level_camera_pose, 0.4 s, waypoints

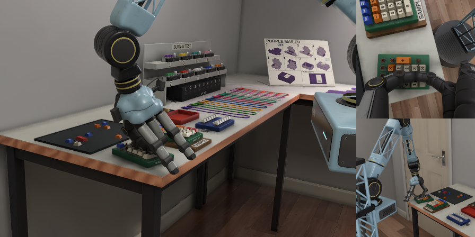R -56 315 937, 26 93 27, 70 0 -71, 0, tips 0 -11 155, 30 112 167, 0 7 158, -30 114 165. Camera 340, 1 24 97, 100 -4 0
R486579484526593527570500429000t500500500i500500500m500500500r500500500

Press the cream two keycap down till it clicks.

R485576484528592526569500427000t500496502i500505496m500503501r500502498
